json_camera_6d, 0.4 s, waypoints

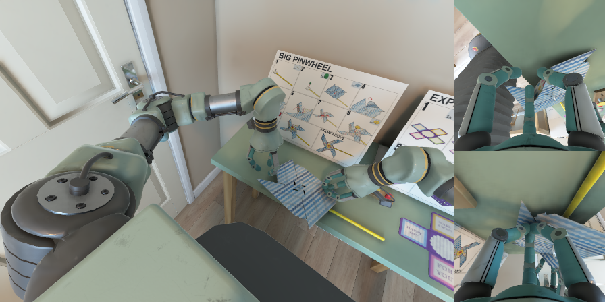R 322 118 638, -38 37 85, -88 16 -46, 0, tips 0 -6 146, 5 4 145, -6 4 147. L 126 52 647, 12 79 60, 59 -55 59, 31, tips 0 24 147, 20 -12 146, -21 -12 147. Base. Camera 579, 0 -66 -75
{"right": {"position": [0.322, 0.118, 0.638], "rotation": [0.303, 0.914, -0.268, -0.875, 0.156, -0.458], "gripper": 0.000, "thumb": [0.000, -0.006, 0.146], "index": [0.005, 0.004, 0.145], "middle": [-0.006, 0.004, 0.147]}, "left": {"position": [0.126, 0.052, 0.647], "rotation": [-0.794, -0.285, 0.536, 0.594, -0.546, 0.591], "gripper": 0.031, "thumb": [0.000, 0.024, 0.147], "index": [0.020, -0.012, 0.146], "middle": [-0.021, -0.012, 0.147]}, "base": [0.000, 0.000, 0.000]}

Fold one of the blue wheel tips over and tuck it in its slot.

{"right": {"position": [0.320, 0.120, 0.639], "rotation": [0.304, 0.913, -0.271, -0.875, 0.155, -0.459], "gripper": 0.006, "thumb": [0.000, 0.008, 0.139], "index": [-0.009, -0.005, 0.135], "middle": [0.012, -0.007, 0.134]}, "left": {"position": [0.148, 0.059, 0.649], "rotation": [-0.710, -0.054, 0.702, 0.544, -0.675, 0.498], "gripper": 0.033, "thumb": [0.000, 0.024, 0.147], "index": [0.021, -0.012, 0.146], "middle": [-0.022, -0.011, 0.147]}, "base": [0.000, 0.000, 0.000]}
